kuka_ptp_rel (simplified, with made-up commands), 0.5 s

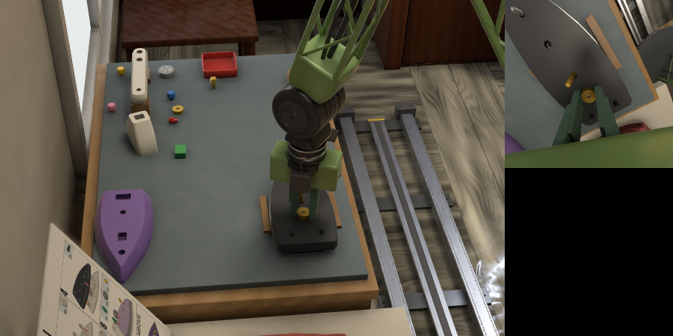R joints -9 30 132 1 17 71, 623 91 50, 0 0 -100, -89 -46 0, 21. Torso joints 586. Base. Camera -36 906 1054, 53 -55 -65, -72 -69 0

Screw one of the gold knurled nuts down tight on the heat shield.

PTP_REL {A1 -0.02, A2 0.04, A3 -0.07, A4 -0.08, A5 0.05, A6 43.37}
GRIP(10.5)
